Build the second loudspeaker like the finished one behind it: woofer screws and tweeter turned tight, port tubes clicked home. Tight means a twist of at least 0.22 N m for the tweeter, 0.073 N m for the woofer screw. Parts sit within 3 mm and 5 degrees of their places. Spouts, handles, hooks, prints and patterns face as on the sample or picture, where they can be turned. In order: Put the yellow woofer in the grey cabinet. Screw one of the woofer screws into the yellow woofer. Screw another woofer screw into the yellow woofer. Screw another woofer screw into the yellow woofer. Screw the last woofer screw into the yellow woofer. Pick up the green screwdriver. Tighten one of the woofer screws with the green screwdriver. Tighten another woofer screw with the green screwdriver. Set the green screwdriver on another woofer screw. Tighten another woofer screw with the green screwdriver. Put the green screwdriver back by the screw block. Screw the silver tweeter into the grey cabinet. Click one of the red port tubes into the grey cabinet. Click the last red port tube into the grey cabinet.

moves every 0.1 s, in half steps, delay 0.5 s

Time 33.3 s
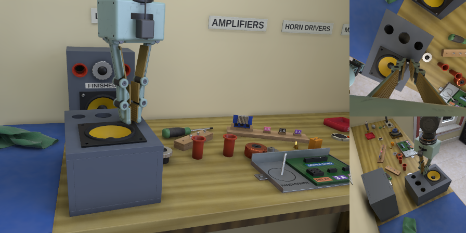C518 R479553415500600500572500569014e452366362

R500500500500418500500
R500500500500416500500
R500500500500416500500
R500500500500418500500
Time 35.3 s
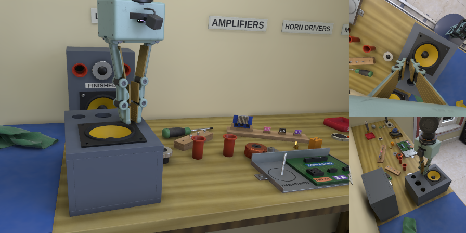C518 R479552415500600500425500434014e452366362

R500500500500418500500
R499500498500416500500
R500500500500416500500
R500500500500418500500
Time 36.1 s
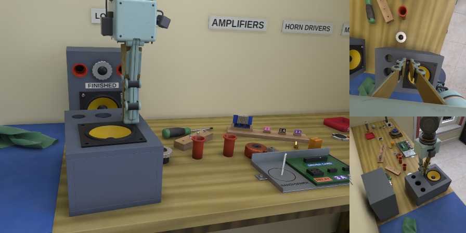C518 R479553415500600500539500408014e452366362

hold
R500500500500502500494
hold
hold
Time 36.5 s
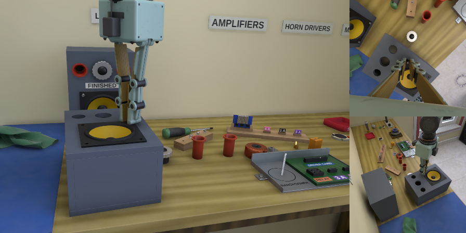C518 R479552415500600500577500436014e452366362

hold
hold
R500500500500516500500
R500500500500534500500
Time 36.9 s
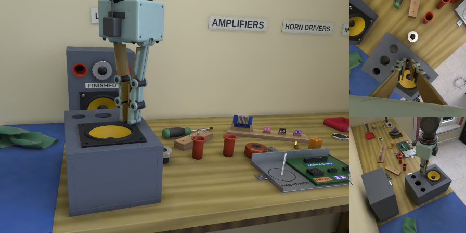C518 R479552415500600500578500437014e452366362

R500500500500556500500
R500500500500574500500
R500500500500582500500
R500500500500582500500
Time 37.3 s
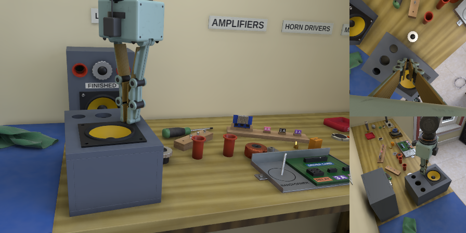C518 R479552415500600500577500436008e452366362

R500500500500582500500
R500500500500584500500
R500500500500584500500
R500500500500582500500
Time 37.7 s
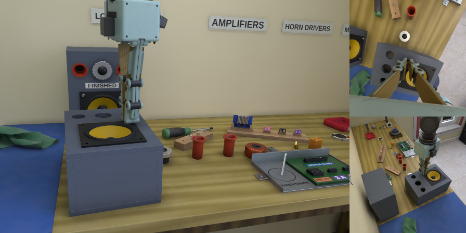C518 R479552415500600500541500409008e452366362

R500500500500582500500
R500500500500584500500
R500500500500584500500
R500500500500582500500
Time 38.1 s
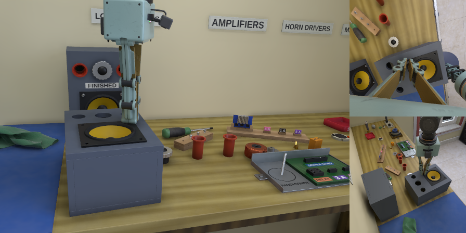C518 R479552415500600500481500402008e452366362

R500500500500582500500
R500500500500582500500
R500500500500582500500
R500500500500584500500
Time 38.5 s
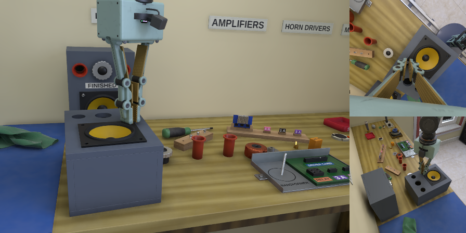C518 R479553415500600500427500431008e452366362

R500500500500584500500
R500500500500582500500
R500500500500582500500
R500500500500584500500
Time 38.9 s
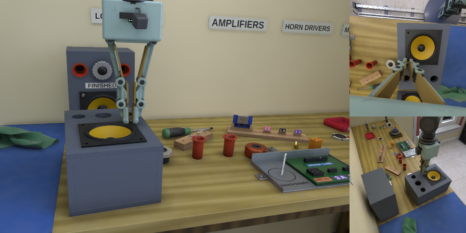C518 R479553415500600500401500486008e452366362

R500500500500584500500
R500500500500582500500
R500500500500582500500
R500500500500582500500
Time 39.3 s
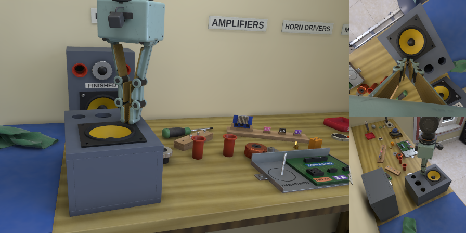C518 R479553415500600500411500546008e452366362

R500500500500582500500
R500500500500584500500
R500500500500584500500
R500500500500582500500
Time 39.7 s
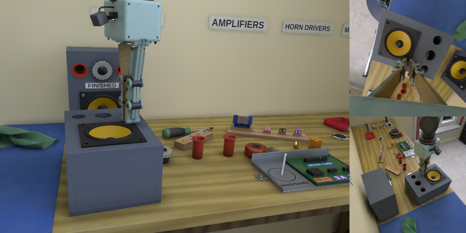C518 R479553415500600500455500589008e452366362

R500500500500582500500
R500500500500584500500
R500500500500584500500
R500500500500582500500
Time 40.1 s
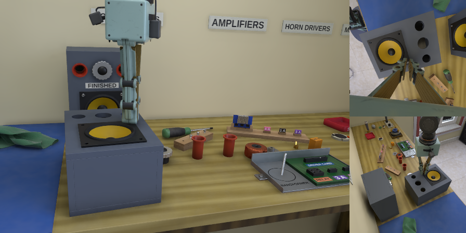C518 R479553415500600500515500599008e452366362

R500500500500582500500
R500500500500584500500
R500500500500582500500
R500500500500572500500
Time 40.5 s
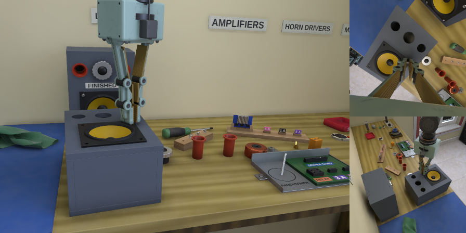C518 R479553415500600500570500571008e452366362

R500500500500558500505
R500500500500536500500
R500500500500516500500
hold
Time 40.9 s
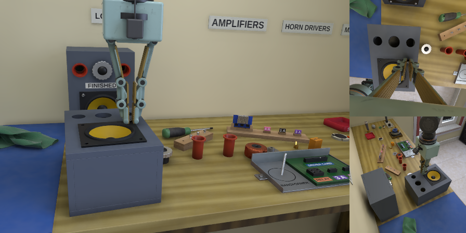C518 R479553415500600500598500517008e452366362

hold
hold
R500500500500480500500
R500498500500458500500
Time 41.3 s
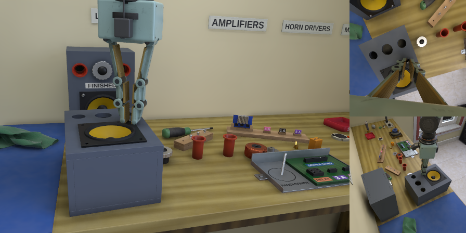C518 R479553415500600500598500481013e452366362

R500500500500438500500
R500500500500424500500
R500500500500418500500
R500500500500416500500
R500500500500416500500
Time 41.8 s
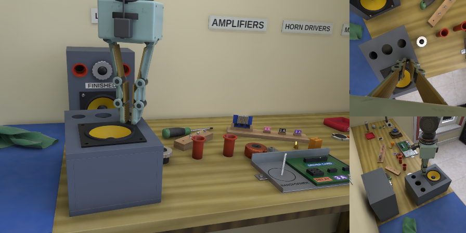C518 R479553415500600500599500485013e452366362

R500500500500416500500
R500500500500416500500
R500500500500416500500
R500500500500418500500
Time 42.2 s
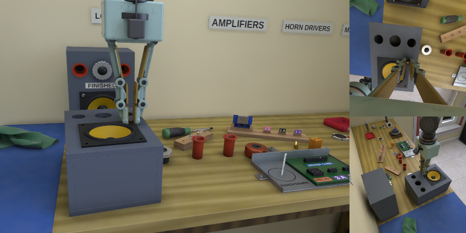C518 R479552415500600500593500537013e452366362

R500500500500418500500
R500500500500416500500
R500500500500416500500
R500500500500418500500
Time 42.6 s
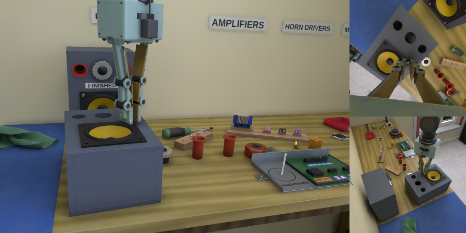C518 R479552415500600500553500585013e452366362

R500500500500430500500
R500500500500444500500
R500500500500468500500
R500500500500488500500
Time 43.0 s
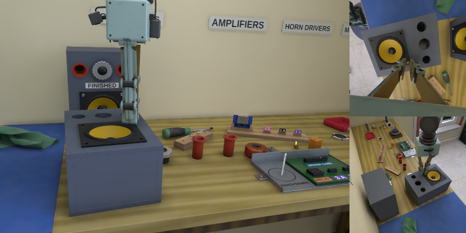C518 R479553415500600500494500600013e452366362

hold
R500500500500502500495
hold
R500500500
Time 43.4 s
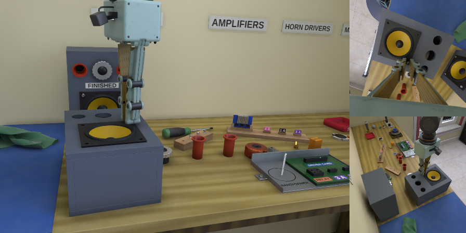C518 R479552415500600500444500583013e452366362

hold
hold
R500500500500516500500
R500500500500534500500
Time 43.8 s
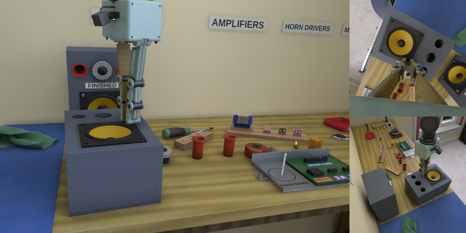C518 R479552415500600500440500580012e452366362

R500500500500556500500
R500500500500574500500
R500500500500582500500
R500500500500584500500
R500500500500584500500
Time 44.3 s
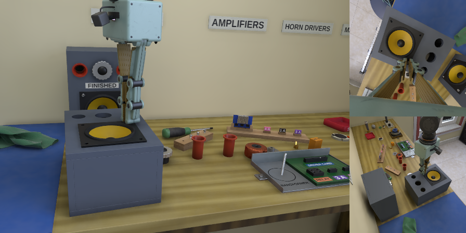C518 R479553415500600500444500583008e452366362

R500500500500584500500
R500500500500584500500
R500500500500584500500
R500500500500584500500
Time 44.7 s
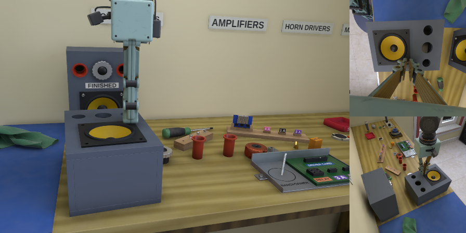C518 R479553415500600500490500600008e452366362

R500500500500584500500
R500500500500582500500
R500500500500582500500
R500500500500584500500
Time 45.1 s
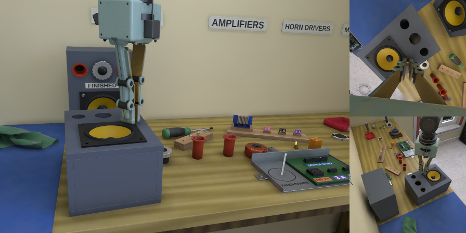C518 R479553415500600500551500586008e452366362

R500500500502574499500
R500500500502558499505
R500500500500536500500
R500500500498516501500
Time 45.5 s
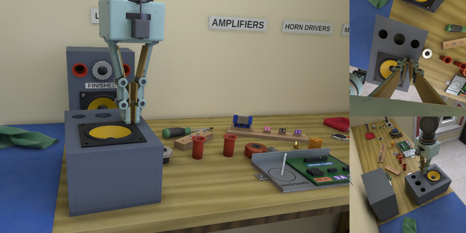C518 R479553415500600500592500540008e452366362

R500500500
hold
hold
R500488500
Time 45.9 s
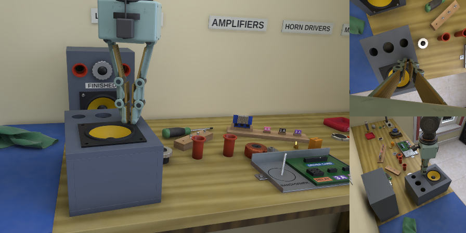C518 R479553415500600501599500487009e452366362

R500476500
R500464500500496500500
R503462503500494500500
R514472516500490500500
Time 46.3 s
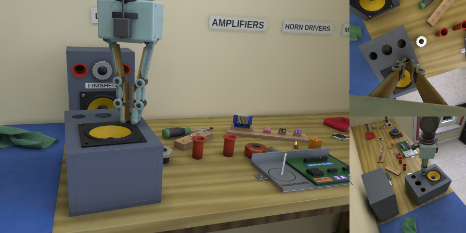C518 R479553415500600500598500480013e452366362

R528488537500488500507
R548510562498486501500
R562524580500482500500
R573536593500480500500
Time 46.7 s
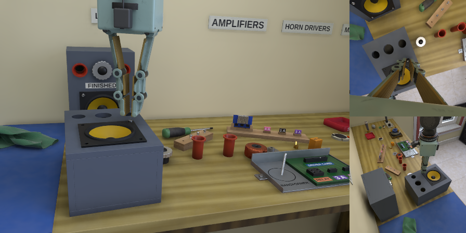C518 R479547415500600500598500482013e451364359

R574538595502480499500
R577542596504480499500
R577544596505480496500
R574546595505480496500
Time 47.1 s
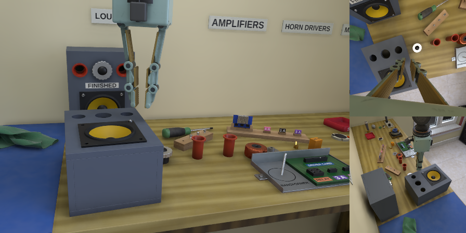C518 R487545424500600499600500491020e453365360

R570548590505480496500
R560546574505484496500
R546544558505486496500
R525544536505488496500
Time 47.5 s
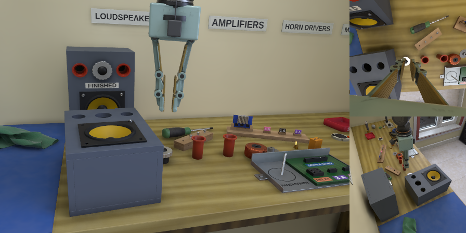C518 R502554444498600498600502507020e463380374

R512544517505492496500
R502538506506496498500
R501526502506498498500
R500514500
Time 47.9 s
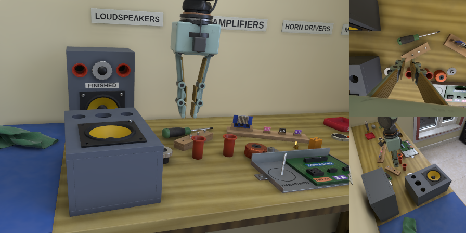C518 R516563462498600497598502520020e473398387

hold
hold
hold
hold
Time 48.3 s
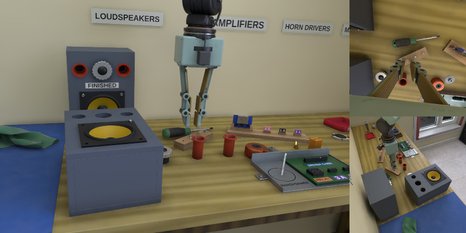C518 R519572465499600499597501525020e476406392

hold
R500510500
R500522500
R500528500
R497526499
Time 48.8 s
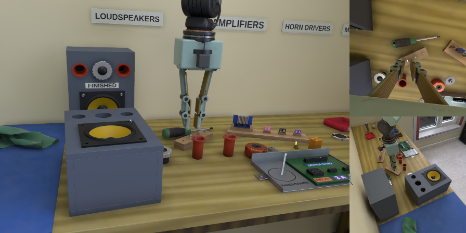C518 R519573465500600500597500525020e476406392

R497520499
R500516500
hold
R500502500
R500500500500500500487
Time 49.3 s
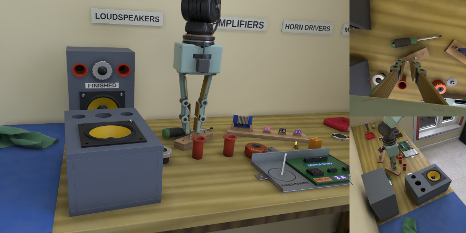C518 R519576465500600500597500525020e477409393

hold
hold
hold
hold
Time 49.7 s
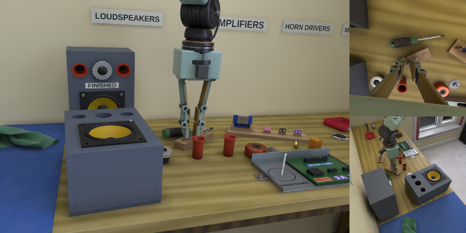C518 R519580465500600500597500525020e478411394

hold
R500500500500500500497
hold
hold
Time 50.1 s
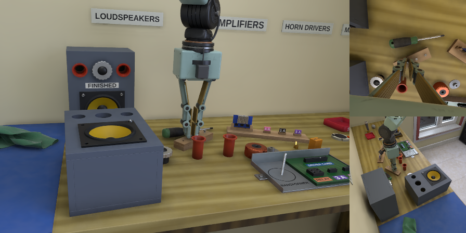C518 R519580465500600500597500525008e478411394

R500490500
R500478500
R500464500500496500500
R500454500500492500500
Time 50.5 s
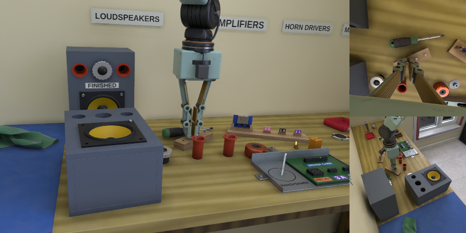C518 R519580465500600500597500525008e478411394

R499440498500490500500
R495428493500486500500
R482426474498480501500
R468430452498476501500
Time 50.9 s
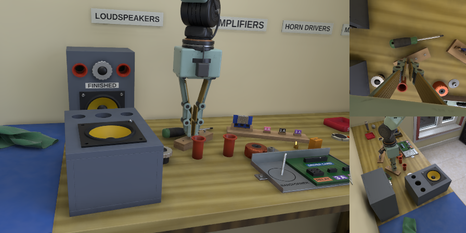C518 R519578465500600500597500525007e477409393

R451438428498474501500
R441446411498474501500
R435456402498474501500
R432460399496474501500
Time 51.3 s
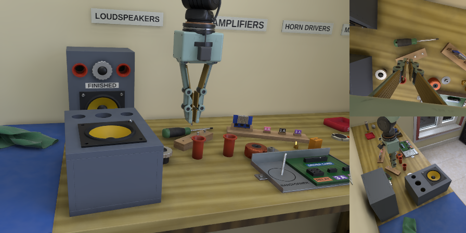C518 R518566465500600501595500533007e474401389

R431464397494474502500
R431468397495474504500
R431470397495476504500
R431472397495476504500
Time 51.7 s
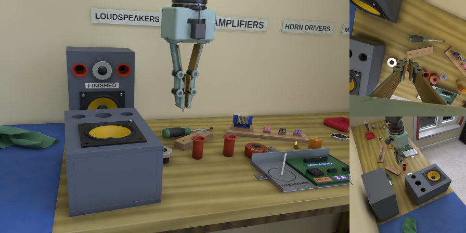C518 R509552451501600502587499550007e467384377

R431474397494476502500
R433478395494474502500
R431478395495474504500
R431482397495474504500
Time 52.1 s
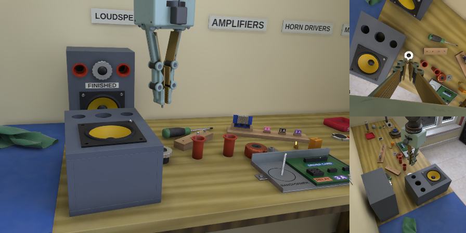C518 R495544429501600502576497565007e457368362

R436488404494476502500
R444496416494476502500
R458510436493480505500
R472524457495484504500
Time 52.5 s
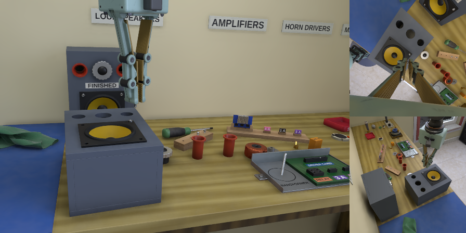C518 R480539407502600502562497578007e448356347

R486542479495486504500
R496552495496488501500
R501546502
R500530500498498501500
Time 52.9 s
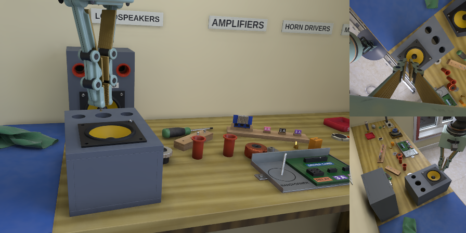C518 R467536387502600502547497588007e439348334

R499512498
hold
R500500500
hold
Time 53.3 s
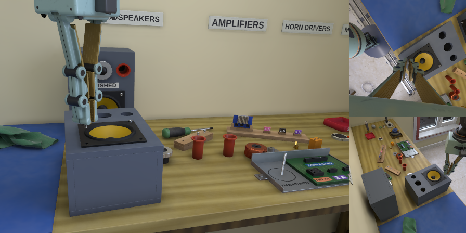C518 R463543381500600501537499593007e441350339

hold
hold
hold
hold
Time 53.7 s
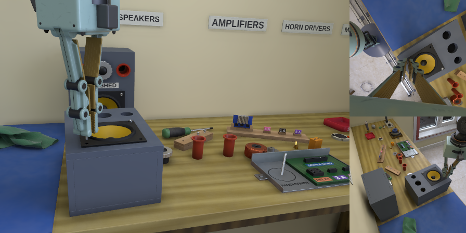C518 R463548381500600500536500593007e443353343

hold
R500504500
R499508503
R499512503
R501512502
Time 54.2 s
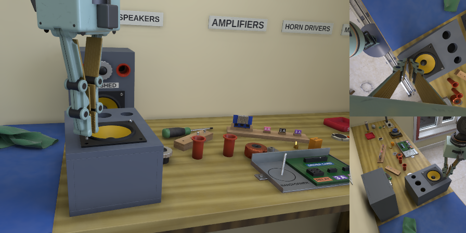C518 R463547381500600500536500593007e443353343

R500512500
R500510500
R500506500
hold
hold
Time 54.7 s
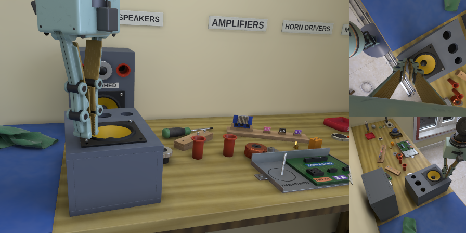C518 R463549381500600500536500593007e444354345

R500504500
R499508498
R500508500
R500506500500502500500
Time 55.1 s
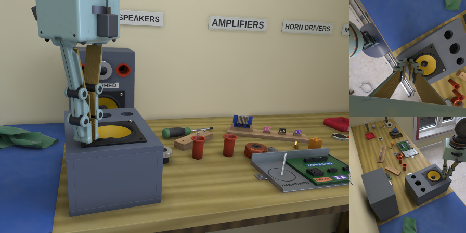C518 R463551382500600500536500593007e445355347

R500502500500520500500
R500502500500540500500
R500502500500560500500
R500502500500574500500
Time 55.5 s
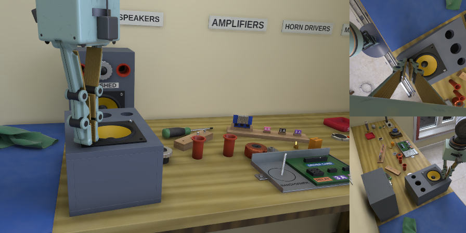C518 R463552381500600500536500593007e446356348

R500502500500570500500
R500502500500558500500
R500502500500536500500
hold
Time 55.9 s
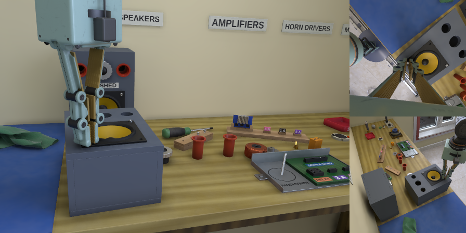C518 R463552381500600500554500584007e446356348

hold
R500502500500500500506
hold
hold
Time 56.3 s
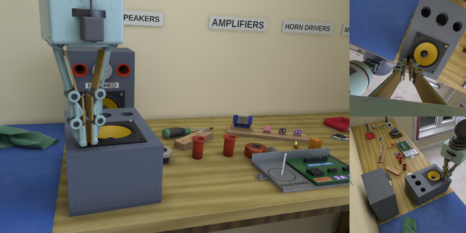C518 R463552381500600500586500551007e446356348

hold
hold
R494502506
R484502514
R489502510
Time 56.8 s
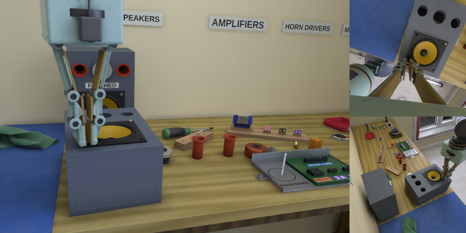C518 R463552381500600500587500549008e446356348

R501502491
R510500475
R513500470
R513500478
